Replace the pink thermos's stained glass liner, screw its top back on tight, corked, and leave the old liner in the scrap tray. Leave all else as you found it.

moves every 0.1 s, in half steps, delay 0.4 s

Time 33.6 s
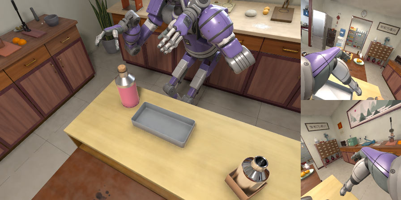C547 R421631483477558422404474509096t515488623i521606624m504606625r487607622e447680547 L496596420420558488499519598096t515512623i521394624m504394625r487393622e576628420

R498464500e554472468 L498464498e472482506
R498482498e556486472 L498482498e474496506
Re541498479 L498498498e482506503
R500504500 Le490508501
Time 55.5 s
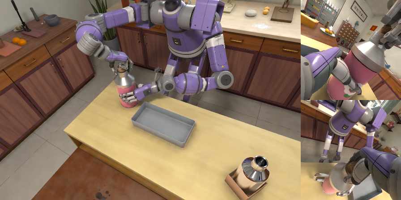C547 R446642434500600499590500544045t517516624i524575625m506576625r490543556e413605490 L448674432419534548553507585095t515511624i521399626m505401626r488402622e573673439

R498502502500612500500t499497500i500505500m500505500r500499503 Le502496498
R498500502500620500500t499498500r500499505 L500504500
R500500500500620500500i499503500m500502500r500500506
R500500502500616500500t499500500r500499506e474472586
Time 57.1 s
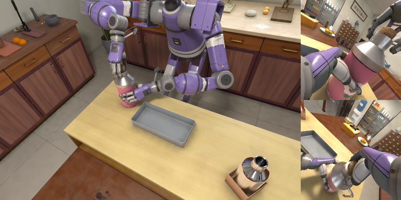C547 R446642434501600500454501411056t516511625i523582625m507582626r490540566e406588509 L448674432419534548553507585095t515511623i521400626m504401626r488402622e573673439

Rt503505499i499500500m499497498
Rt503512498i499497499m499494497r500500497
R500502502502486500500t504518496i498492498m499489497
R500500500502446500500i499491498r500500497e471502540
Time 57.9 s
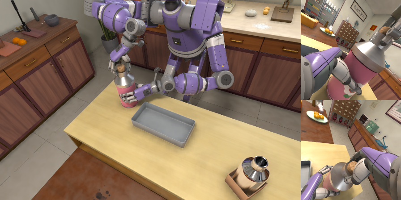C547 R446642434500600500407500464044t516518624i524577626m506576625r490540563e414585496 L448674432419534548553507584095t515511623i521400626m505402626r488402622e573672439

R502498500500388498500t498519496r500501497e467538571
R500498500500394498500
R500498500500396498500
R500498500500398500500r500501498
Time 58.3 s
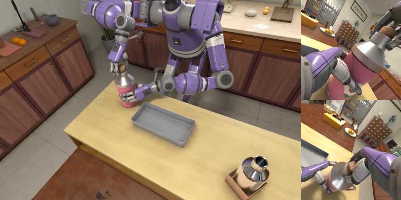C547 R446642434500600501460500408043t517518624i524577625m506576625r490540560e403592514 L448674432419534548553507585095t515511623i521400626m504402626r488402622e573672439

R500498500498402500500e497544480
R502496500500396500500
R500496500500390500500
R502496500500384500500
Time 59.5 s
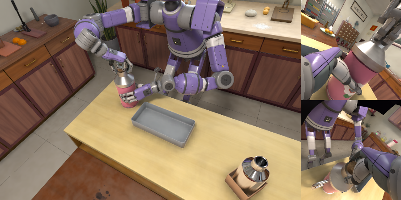C547 R446641434501600500595499530044t515517624i524576625m506575626r490543556e412607491 L448674432419534548553507585095t515511623i521401626m505402626r488402622e573673439

R500498500t499512498i499494499m500494498
R500502500500502502500t500502500i500499500m500499500
Rt500499500i500501500m500501500
R500500502502510500500t500499500i500502500m500502500
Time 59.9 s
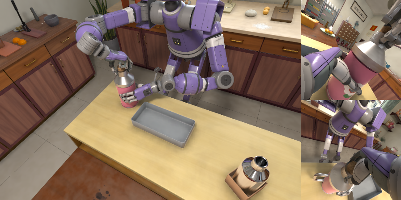C547 R446641434501600500589499545044t515517624i524576625m507575626r489543556e413606489 L448674432419534548553507585095t515511623i521401626m505402626r488402622e573673439

R500500500502546500500t500499500i500503500m500503500e475500538
R500502500500588500500t500499500i500503500m500503500
R498500502500614500500t501497500i500505500m500506500r500499503e443496598
R498500502500620500500i500503500m500504500r500499505
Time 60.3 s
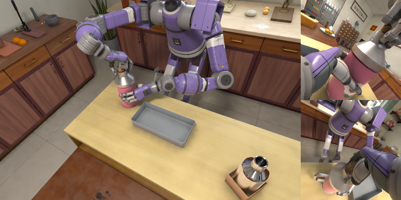C547 R446641434500600500590500544047t515514625i524576625m506576626r489543556e413606490 L448674432419534548553507585095t515511623i521401626m505402626r488402622e573673439

R498500500498616500500t500499500i500502500r501499505e461480597
R500502500498618500500m500500499r501499505
R500500500498614498500r500499505
R500498500498606498500r500499504e494462549
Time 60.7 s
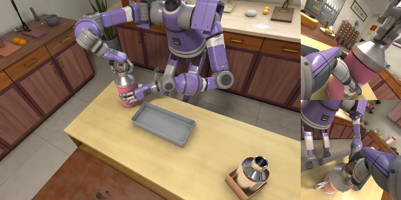C547 R446641434500600501599501485054t515512625i524581625m506581626r489542558e404606505 L448674432419534548553507585095t515511623i521401626m504402626r488402622e573672439

R500498500498602498500
R502498500498602500500
R502500500500606500500
R500500498500612500500e525456452
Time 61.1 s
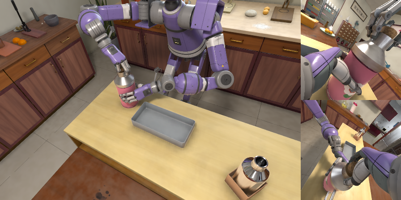C547 R446642434499600501550501414055t515511625i524582625m506582625r490541565e400600520 L448674432419534548553507585095t515511623i521401626m504402626r488402622e573672439

R500500498500616500500
R500498498498618500500
R500500498500618500500t500505500i500495500m500495500e557464406
R500500498500620502500t500510500i500489500m500490500
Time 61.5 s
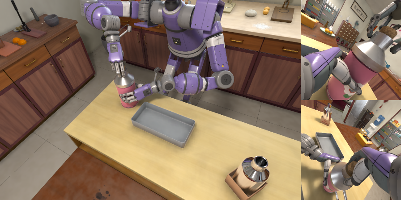C547 R446641434500600501489501401055t515511625i524582625m506582625r490541566e402592516 L448674432419534548553507585095t515511623i521401626m504402626r488402622e573672439

R500500500502596502500t500512500i500488500m500488500e559478424
R502500502502556502500t500507500i500501500m500501500
Rt503506499i499498499m500498499
Rt504513498i498494499m499494498r500500497
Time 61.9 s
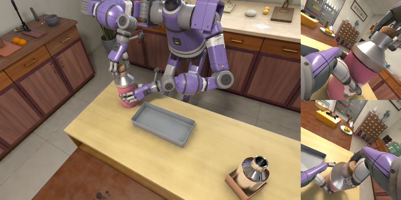C547 R446641434501600500420501440051t515513625i524579625m506580625r490541566e413584499 L448674432419534548553507585095t515511623i521401626m504402626r488402622e573672439

R500500500502480500500t504517496i498489498m499489497
R500500500502436500500r500500497
R500500500500398498500t503518496i499487498m500489497r500500497e442522578
R500498502500386498500t500519496
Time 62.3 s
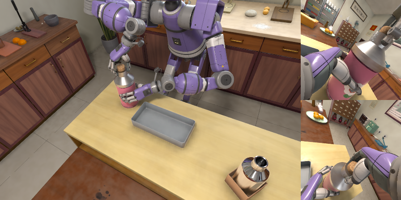C547 R446641434500600500404500471045t514517625i525578625m507578625r490541565e417583493 L448674432419534548553507584095t515511623i521401626m504402626r488402622e573672439

R500498500500384498500r500500497e447536592
R502498500500382500500t499519496r500501497
R502498500500388498500
R500498500500394498500e479536544
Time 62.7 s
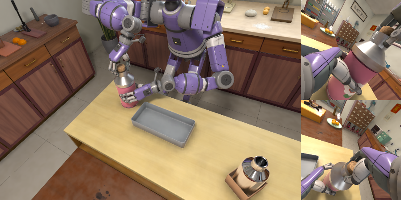C547 R446641434500600500429500430043t517518624i524577625m506576625r490541561e408587506 L448674432419534548553507585095t515511623i521401626m504402626r488402622e573672439

R500498500500400498500r500501498
R500498500498400500500
R500498500498400500500e496548478
R500498500500396500500
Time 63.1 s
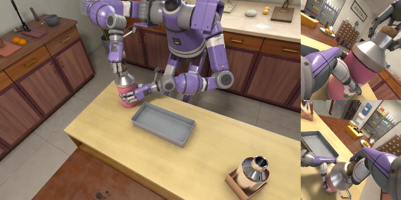C547 R446641434500600501501501400043t516518624i524576625m506576625r490542558e401595520 L448674432419534548553507585095t515511623i521401626m505402626r488402622e573673439

R502496500502388500500
R502496500500384500500
R502498500500382500500e537512409
R500500500500380500500e549494404
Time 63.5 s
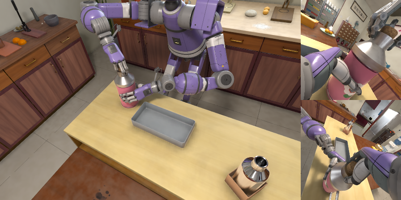C547 R446641434500600500564500423043t516517624i524576625m506576625r490542556e400603517 L448674432419534548553507585095t515511623i521401626m505402626r488402622e573673439

R500500500500380502500
R500498500500406502500
R502500500502448502500
hold
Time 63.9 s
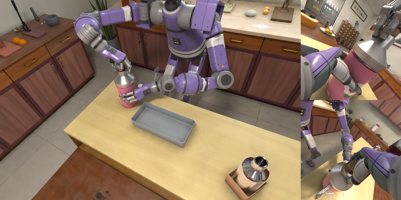C547 R446640434501600500600499494043t515517624i524576625m506576625r490542556e407606499 L448674432419534548553507585095t515511623i521401626m504402626r488402622e573672439

R498500502
hold
R500492500 Lt498479504i500516503m500504500
R500480500500504500500e500480502 L500502500t500501500i500501500m500501500
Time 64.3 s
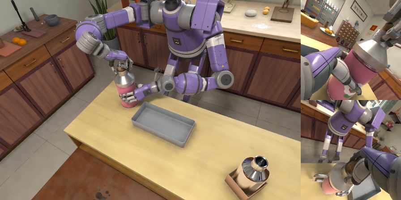C547 R446640434501600500589499546043t515517624i524576625m506575625r490542556e414606489 L448674432419534548553507585095t515511623i521401626m504402626r488402622e573672439

R500460500500510500500e499472508 L500500500i500499500m500499500r500499500
R498442500500522500500 Lt500501499i500499500m500498500r500498500
R496432498500530500500 Lt499501499i500499500m500497500r500497500
R492430497500536500500 Lt499502498i500499500m500497500r500496500
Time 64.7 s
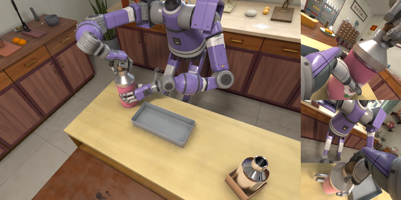C547 R446639434500600500589500545043t515517624i524576625m506575625r490542556e414605489 L448674432419534548553507585096t515512623i521399626m505401626r488402622e573672439

R475446492500536500500 L508498499498500498500t499508495i500491495m500487496r500487497
R453470483500538500500 L520492495496500494500t499513493i500484490m500484493r500486495
R436490475500538500500 L541482485491498489500t498510494i500482487m500485492r500488494
R428500469500536500500e500492504 L560470476487498481500t501504498i500490492r500491494
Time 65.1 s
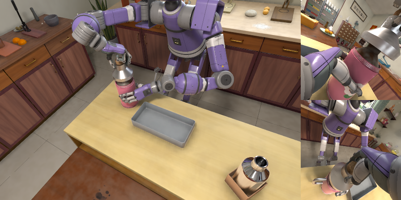C547 R446628434500600500595500530043t515517624i524576625m506575625r490542556e413598491 L448674432419534547553508585096t515514622i521396625m505399626r488399622e573673439

R426502469500536500500 L567450477484498475500t501494503i500512507m500510505r500508504e551438460
R426502471498538502500 L555428484482498473500t501491505i500510507r500511506e531430452
R426502471498538502500 L532410494480498473500t500491505i500512507m500512506e498432448
R424506471500536502500 L510402501482498471500t500492505i500509504m499511502r500510502e464440441
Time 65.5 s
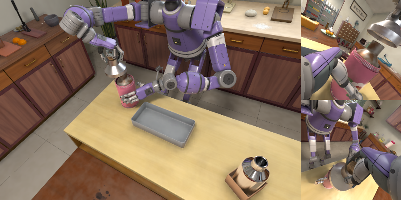C547 R436622430501600501600499504043t515517624i524576625m506575625r490542556e412596493 L453672430421541545552508585096t514526615i521380615m504383619r488385616e580668436

R436500473500530500500 L491394509482498473500t501493504i500511504m499511501r500511501e431438437
R454500479500522500500 L481396513482498473500t501494502i500511502m500513500r500512500
R473500488500514502500 L465412519482498471500t500491502i500509501m500512500r500512500
L446434524482498471500t500486502i500510500m500512500r500511500
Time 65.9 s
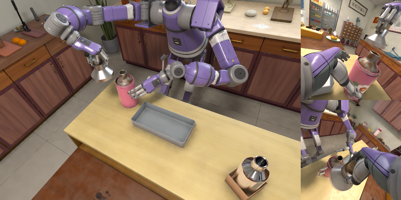C547 R420623424501600500597499477043t515517624i524576625m506575625r490542556e413595492 L463658427429560537552510585096t515517620i521391622m504394625r488394621e581655425

L442460524484498475500t500486501i500512500m500505500r500505500
L453480521489498483500i500510500m500504500r500504500
L471492514493498490500t500494499i500504500
L484498507496500496500t500499500i500502500m500503500
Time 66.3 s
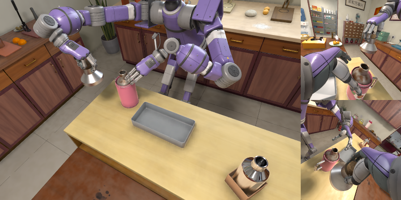C547 R412623420500600501593500464043t515517624i524576625m506575625r490542556e416594489 L459639429442577527553510584087t515509624i521404625m504410625r488409622e558642414

L492500503t500483500i500511499m500506499
Lt500496500i500501500m500501500
Lm500499500
hold
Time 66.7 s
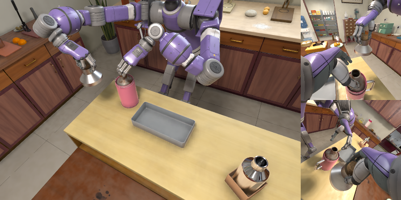C547 R412623420500600501593500464043t515517624i524576625m506575625r490542556e416594489 L450635433451584521553510584065t515495625i521415626m504415625r488414622e545636414

Lm500498500
L496506500t500499500i500501500m500500501r500501500
L488516503t500499500i500501500m500501500
L484528505t500498500m500501500r500502500
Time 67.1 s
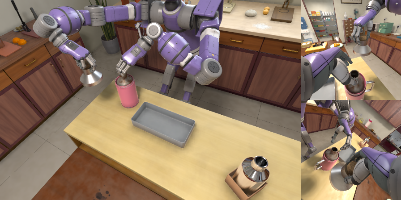C547 R412623420500600501593500464043t515517624i524576625m506575625r490542556e416594489 L450635433451585520553511584058t515490625i521417626m504417625r488415622e545636414

L484538505t500488499i500506499m500504499
L488542505t500496500i500505500m500505500r500505500e502518506
L494536502t500493500i500509500m500510500r500510500
L498526500t500491500i500512500m500512500r500512500
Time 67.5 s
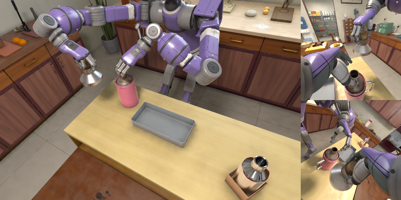C547 R412623420500600500593500464043t515517624i524576625m506575625r490542556e416594489 L448637433451585520553511584058t515490625i521417626m504417625r488415622e544638414

Lt500490500i500512500m500512500r500512500
Lt500490500i500512500m500512500r500512500
Lt500495498i500503499m500501499r500505500
Lt501481495i500508497m500502498
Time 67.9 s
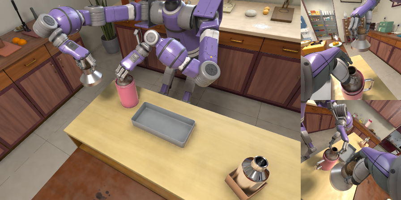C547 R412623420500600501593500464043t515517624i524576625m506575625r490542556e416595489 L446645434451585521553511584043t515482625i521424625m504424625r488423622e545642415

Ri498489498m501491498r500501499 Lt503468488i499514494m501505496
Lt503468489i499517495m501509497
Lt503468489i499520494m501512496r500502500
L500488500t503470490i499521494
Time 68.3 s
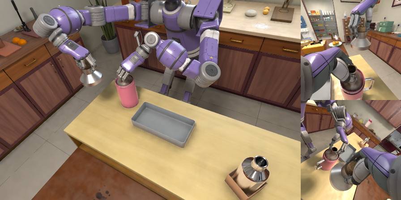C547 R412623420500600500593500464043t515517624i524576625m506575625r490542556e416595489 L446646434451585520554511584032t515478624i521431625m504430625r488434622e545642416

L500470500m500513496
L500438500t503469489
L502408500
L502386500e467428486
